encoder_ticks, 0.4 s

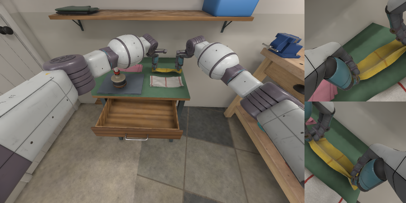R joints 106 25 -59 57 52 -60 16, 1056 -177 796, 5 1 -100, 98 20 5, 0, tips 22 51 151, 30 68 154, 7 66 152. L joints 118 13 -85 50 58 -54 39, 1067 12 797, 6 0 -100, -99 11 -6, 0, tips 22 -50 152, 30 -69 154, 6 -68 153. Torso joints 289. Base. Head 2 46. Camera 256 3 1239, 69 2 -72, 3 -100 0
3256,2328,1381,2698,2640,1369,2232,0,22,51,151,30,68,154,7,66,152,3390,2193,1084,2616,2705,1430,2487,0,22,-50,152,30,-69,154,6,-68,153,289,0,0,2048,2071,2571

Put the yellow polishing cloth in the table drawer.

3264,2326,1384,2696,2642,1359,2229,0,24,68,145,30,56,149,7,64,151,3396,2193,1090,2616,2709,1421,2481,0,24,-68,145,29,-57,149,6,-64,151,289,0,0,2048,2070,2571
